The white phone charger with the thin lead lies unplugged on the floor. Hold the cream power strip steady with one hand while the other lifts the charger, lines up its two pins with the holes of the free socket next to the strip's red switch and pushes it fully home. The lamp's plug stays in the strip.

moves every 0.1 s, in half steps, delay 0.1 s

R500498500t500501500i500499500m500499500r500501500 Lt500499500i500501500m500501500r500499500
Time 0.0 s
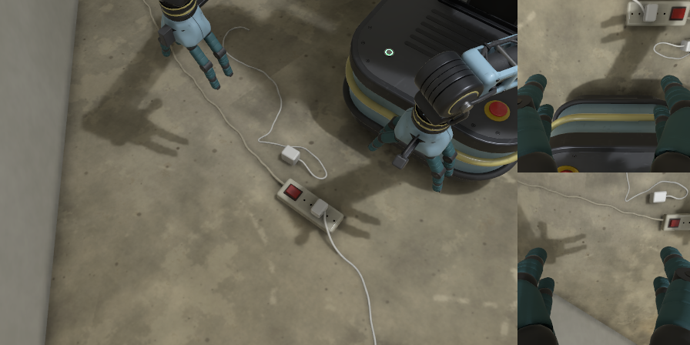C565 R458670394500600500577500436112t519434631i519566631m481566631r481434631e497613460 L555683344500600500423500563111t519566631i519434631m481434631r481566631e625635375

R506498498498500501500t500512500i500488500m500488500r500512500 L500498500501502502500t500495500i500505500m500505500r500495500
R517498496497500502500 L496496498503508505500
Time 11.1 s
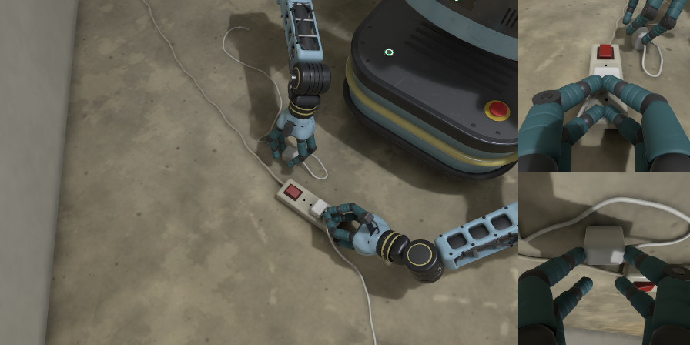C565 R501742378476591467581499441035t519475632i519526632m481518630r481482630e508677471 L525740336430544557563500578000t519505630i519492630m481493630r481506630e628685330

Rt500539478i500446462m500460469r500540469
Rm500470476r500530476
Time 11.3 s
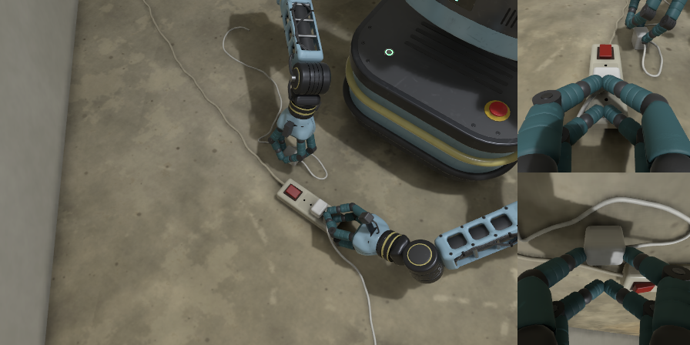C565 R501742378476591467581499441033t519477631i519526632m481505625r481495625e508677471 L525740336430544557563500578000t519505630i519492630m481493630r481506630e628685330

hold
Rt500537480
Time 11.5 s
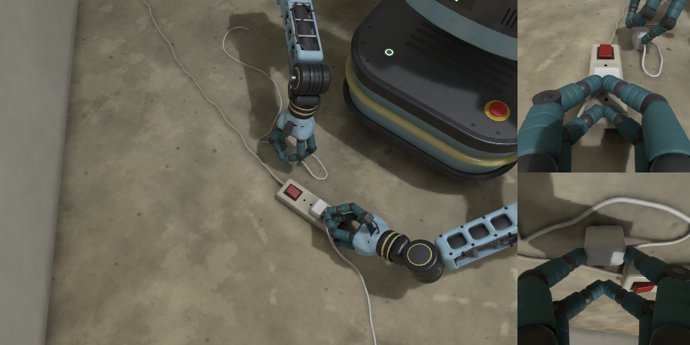C565 R501742378476591467581499441032t519477630i519526632m481505625r481495625e508677471 L525740336430544557563500578000t519505630i519492630m481493630r481506630e628685330

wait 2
R500494500 L501506502
R500484500
R500470500500498500500
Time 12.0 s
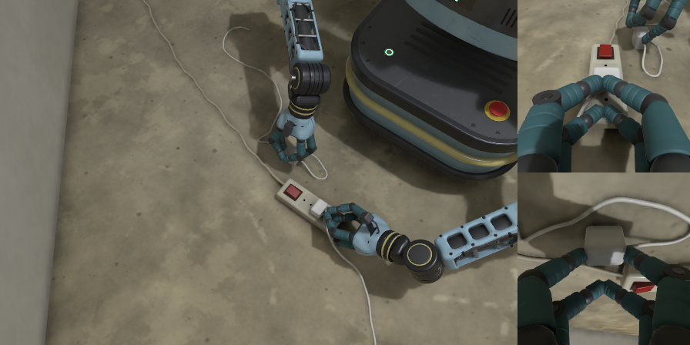C565 R501742378476591467581499441032t519477630i519526632m481505625r481495625e508677471 L525740336430544557563500578000t519505630i519492630m481493630r481506630e628685330

R501456497501496502500 L500508500
R503444491503486501500
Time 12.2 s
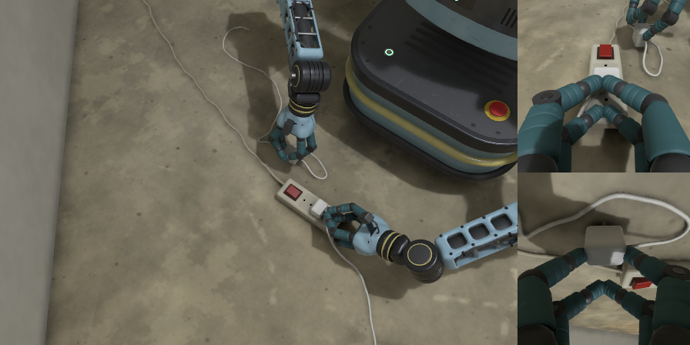C565 R501738378476591467581500442032t519477630i519526632m481505625r481495625e507676471 L525740336430543557563500578000t519505630i519492630m481493630r481506630e628685330

R506436484507476500500
R510436472511458498500
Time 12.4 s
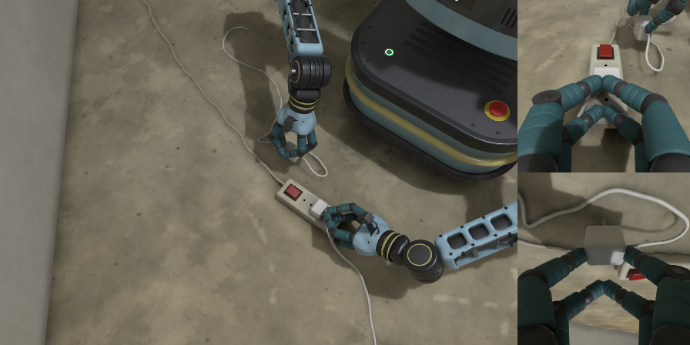C565 R501734377478592467584500446032t519477630i519526632m481505625r481495625e505675470 L525740336430543557563500578000t519505630i519492630m481493630r481506630e628685330

R513442462513444498500
R515450451515428497500
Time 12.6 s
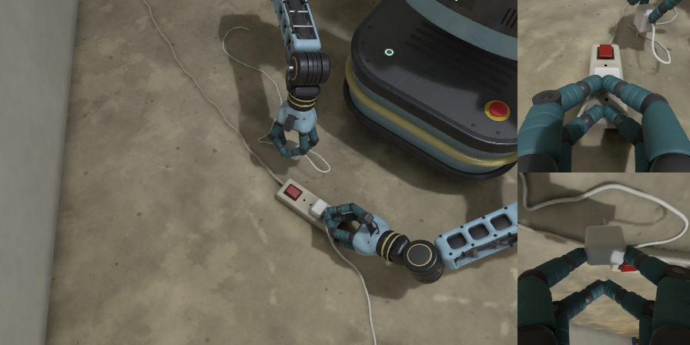C565 R502729374483593467591502458032t519478630i519526632m481505625r481495625e502674467 L525740336430543557563500577000t519505630i519492630m481493630r481506630e628685330

R516458443514416495500
R519466439511408495500
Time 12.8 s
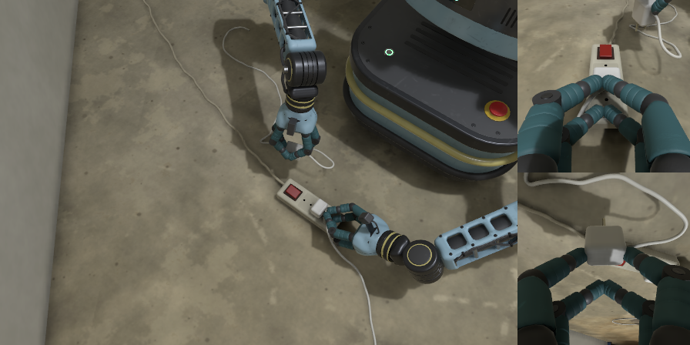C565 R504725370491594468598502478032t519478630i519526632m481505625r481495625e498673463 L525740336430543557563500577000t519505630i519492630m481493630r481506630e628685330

R519472439505406494500
R519480436501404494500
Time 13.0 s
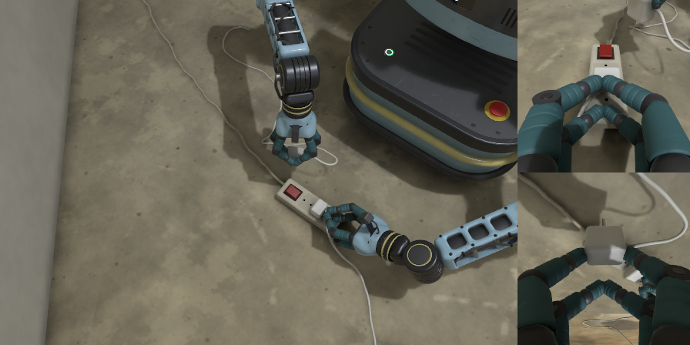C565 R505723365500595470600501504032t519478630i519526632m481505625r481495625e496673457 L525740336430543557563500577000t519505630i519492630m481493630r481506630e628685330

R517488437495404493500
R517496437493406493500e492504432
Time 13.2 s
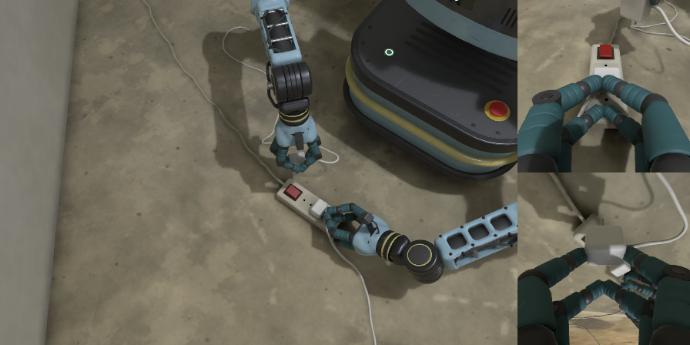C565 R507722360510595471595499530032t519478630i519526632m481505625r481495625e494672451 L525740336430543557563500577000t519505630i519492630m481493630r481506630e628685330

R518500442490412492500 Lm500502499
R515502448487422492500
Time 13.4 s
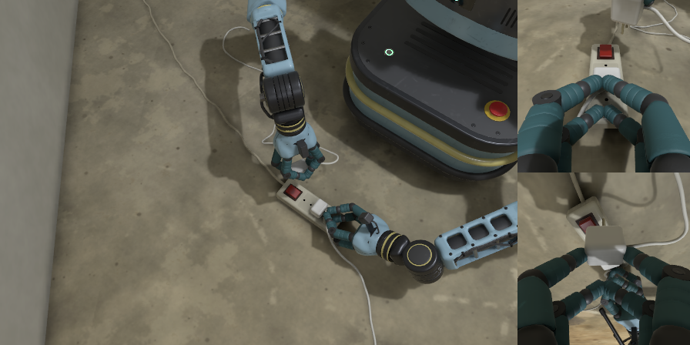C565 R509722355519594473585498553032t519478630i519526632m481505625r481495625e494673446 L525740336430543557563500577000t519505630i519492630m481493630r481506630e628685330

R512502458487436495500
R510502469488454496500
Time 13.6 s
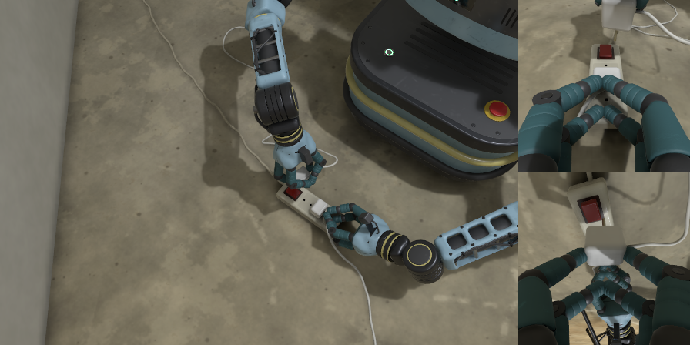C565 R510722351527593474573498568032t519478630i519526632m481505625r481495625e494673442 L525740336430543557563500577000t519505630i519492630m481493630r481506630e628685330

R507500478491470497500
R502500489494484499500
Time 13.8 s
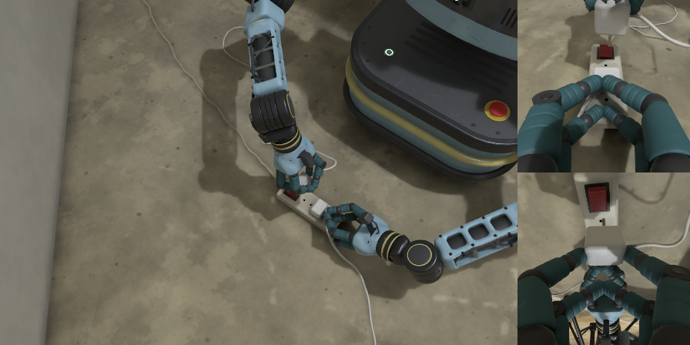C565 R511723349530592474565500576032t519478630i519526632m481505625r481495625e494673440 L525740336430543557563500577000t519505630i519492630m481493630r481506630e628685330

R501498494497492499500 Li500504499
Lr500497499
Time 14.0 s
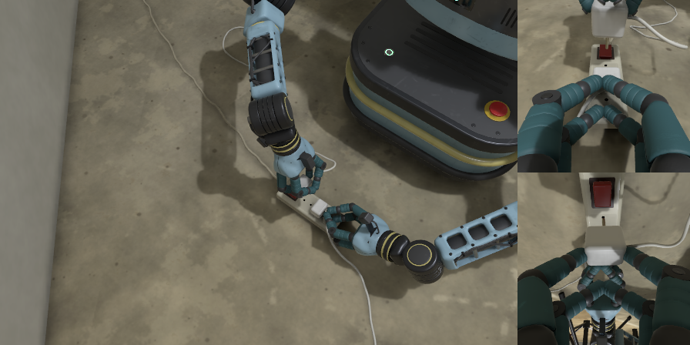C565 R511723348531591474563500578032t519478630i519526632m481505625r481495625e494673439 L525740336430543557563500577000t519505630i519492631m481493630r481506630e628685330

hold
hold
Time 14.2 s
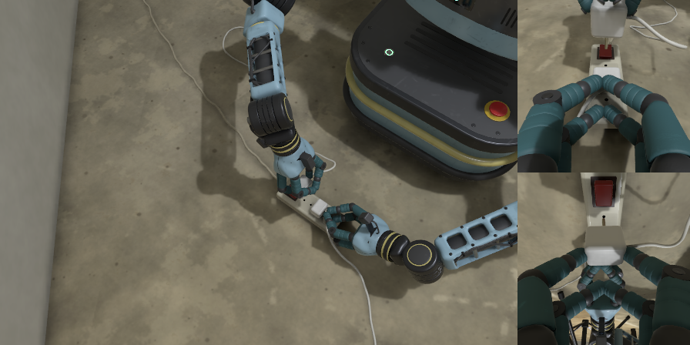C565 R511722348531591474563500578032t519478630i519526632m481505625r481495625e494673439 L525740336430543557563500578000t519505631i519492631m481493630r481506630e628685330

R503506498502500499500 Li500504498
R507514493
R513528487502498496500
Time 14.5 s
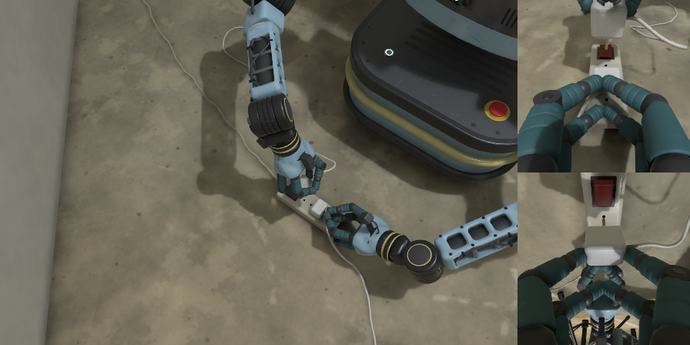C565 R511723348532591475563500578032t519478630i519526632m481505625r481495625e494673438 L525740336430543557563500578000t519505631i519492631m481493630r481507630e628685330

R516538484503498493500
R514542485503498493500
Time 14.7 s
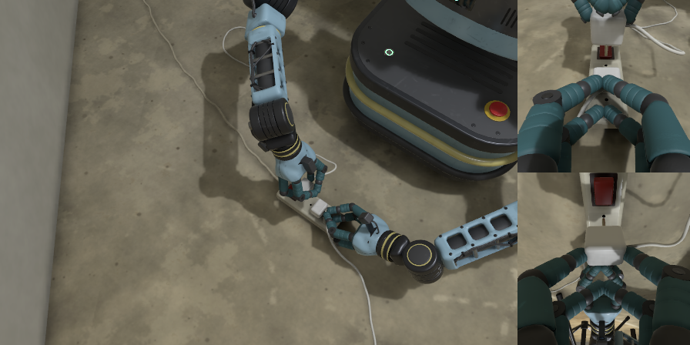C565 R512726347533591476562498578032t519478630i519526632m481505625r481495625e495674436 L525740336430543557563500578000t519505631i519492631m481493630r481506630e628685330

R509542492
R504540495
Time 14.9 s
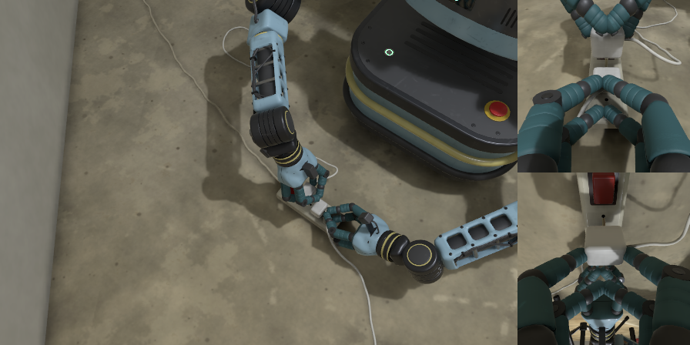C565 R513729346535591476562497579032t519478630i519526632m481505625r481495625e496675435 L525740336430543557563500578000t519505631i519492631m481493630r481506630e628685330

R502538499
R502532499
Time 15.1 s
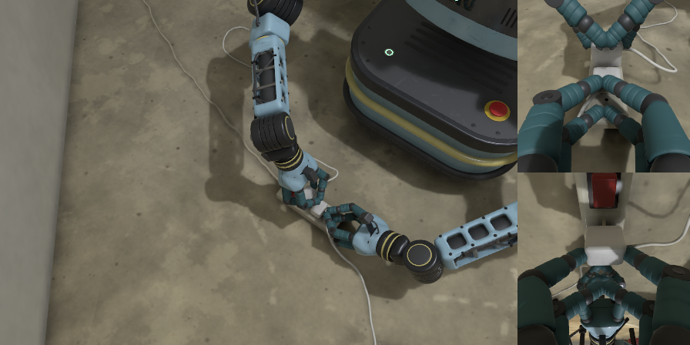C565 R513733345535591477562496579032t519478630i519526632m481505625r481495625e497676434 L525740336430543557563500578000t519505631i519492631m481493630r481506630e628685330

R504528499
R503524498
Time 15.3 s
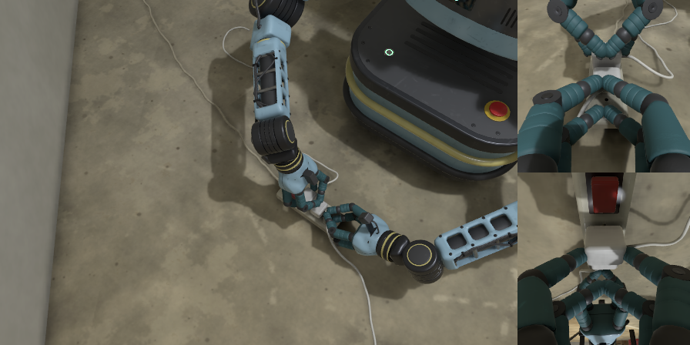C565 R514735345535591477562496579032t519478630i519526632m481505625r481495625e498677434 L525740336430543557563500578000t519505631i519492631m481493630r481506630e628685330

R502524499
R502524499
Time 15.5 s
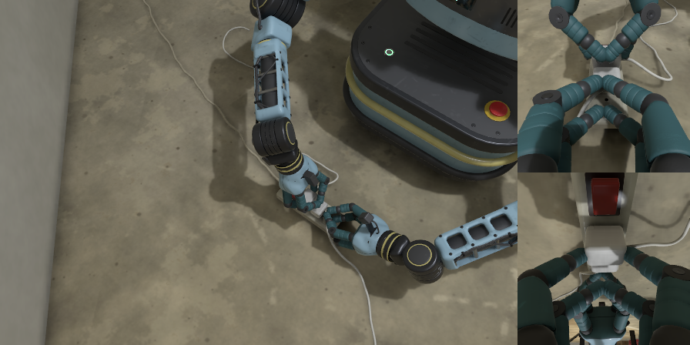C565 R514735345535591477562496579032t518478630i519527632m481505625r481495625e498677434 L525740336430543557563500578000t519505631i519492631m481493630r481506630e628684330

R503526501 Lr500497499
hold
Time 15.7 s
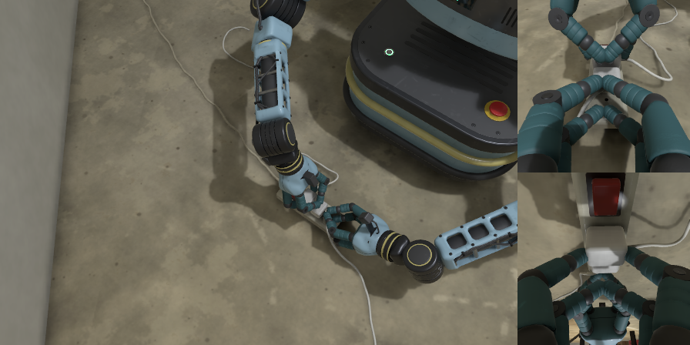C565 R514736345535591477562496579032t518479630i519527632m481505625r481495625e498677434 L525740336430543557563500578000t519505631i519492631m481493630r481506630e628684331

hold
hold
R503516501
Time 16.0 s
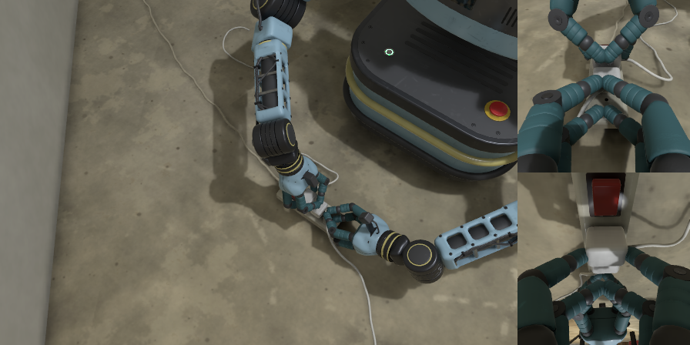C565 R514736345535591477562496579032t518479630i519527632m481505625r481495625e498677433 L525740336430543557563500578000t519505631i519492631m481493630r481506630e628685331

R503508501
R501500502
R500496500500500500500 Li500503498
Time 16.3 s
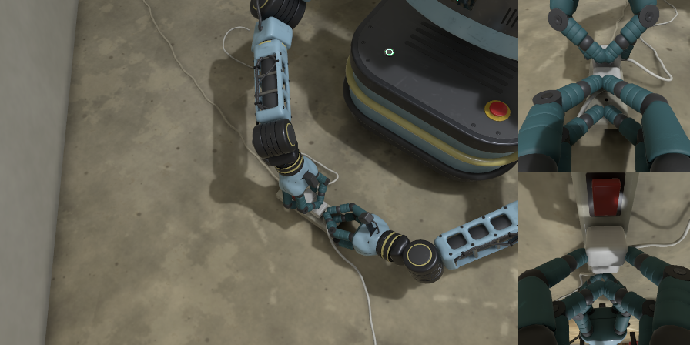C565 R514735345535591478562496579032t518479630i519527632m481505625r481495625e498677433 L525740336430543557563500578000t519505631i519492631m481493630r481507630e628685330

R500494500
hold
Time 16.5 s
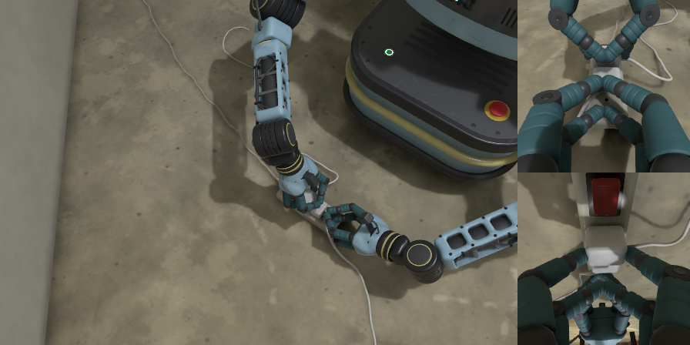C565 R514735345535591478562496579032t518478630i519527632m481505625r481495625e498677433 L525740336430543557563500578000t519505630i519492630m481493630r481507630e628685330

hold
hold
R500498500
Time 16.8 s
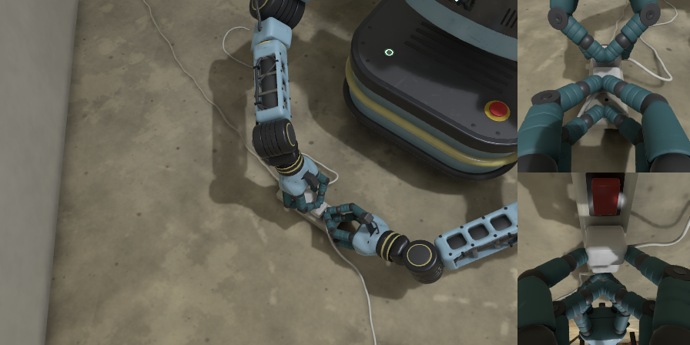C565 R514735345535591478562496579032t519478630i519527632m481505625r481495625e498676433 L525740336430543557563500578000t519505630i519491630m481493630r481507630e628685330

R500500500t500528487i500454475m500476483r500524483
Rt500510497i500482495m500491495r500509495
Rt500499500i500501500m500501500r500499500 Li500504499
Rt500497500i500503500m500503500r500497500
Rt500496500i500505500m500504500r500496500
